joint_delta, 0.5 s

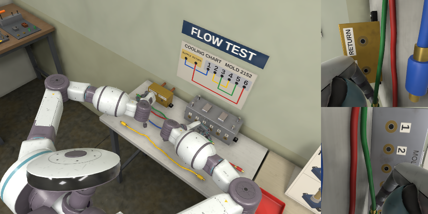R joints 128 33 -101 111 24 -109 40, 805 -182 32, 20 -85 -49, 98 19 6, 0, tips 21 43 152, 25 73 155, 9 54 85. L joints 126 47 -98 115 19 -100 33, 809 297 38, 22 85 -49, -97 22 -6, 0, tips 18 -44 153, 24 -75 154, 9 -55 86. Torso joints 289. Base. Camera 25 -362 1080, 57 37 -74, 60 -80 7

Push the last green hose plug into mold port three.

R547607530611544643423499t502513496i501487496m500501493 L543534538584586625432499t505485496i502513496m500500492 T497 B500500500
